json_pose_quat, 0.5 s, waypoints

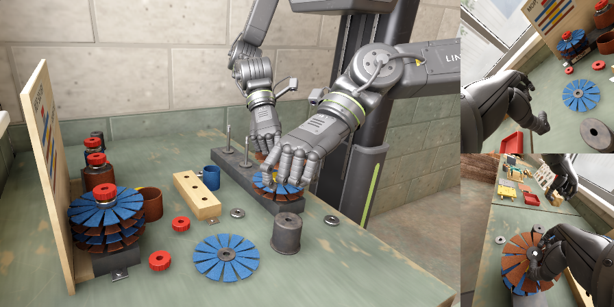R 292 151 112, -28 19 -94, 58 81 -1, 16, tips 14 19 91, 14 58 92, 5 37 56, -9 35 50, -18 34 45. L 409 316 151, 17 2 -99, -98 -10 -17, 30, tips 12 -10 91, 13 -69 92, 5 -36 62, -8 -34 55, -18 -33 50. Base. Camera 657 595 358, -44 -81 -39, -89 46 4
{"right": {"position": [0.292, 0.151, 0.112], "rotation": [0.165, -0.300, -0.938, -0.050], "gripper": 0.016, "thumb": [0.014, 0.019, 0.091], "index": [0.014, 0.058, 0.092], "middle": [0.005, 0.037, 0.056], "ring": [-0.009, 0.035, 0.050], "little": [-0.018, 0.034, 0.045]}, "left": {"position": [0.409, 0.316, 0.151], "rotation": [0.063, -0.739, 0.668, -0.056], "gripper": 0.030, "thumb": [0.012, -0.010, 0.091], "index": [0.013, -0.069, 0.092], "middle": [0.005, -0.036, 0.062], "ring": [-0.008, -0.034, 0.055], "little": [-0.018, -0.033, 0.050]}, "base": [0.000, 0.000, 0.000]}

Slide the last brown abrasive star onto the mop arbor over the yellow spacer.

{"right": {"position": [0.293, 0.152, 0.078], "rotation": [0.158, -0.301, -0.939, -0.051], "gripper": 0.001, "thumb": [0.013, 0.022, 0.089], "index": [0.015, 0.052, 0.090], "little": [-0.017, 0.034, 0.045]}, "left": {"position": [0.410, 0.316, 0.151], "gripper": 0.031, "index": [0.013, -0.069, 0.091]}}
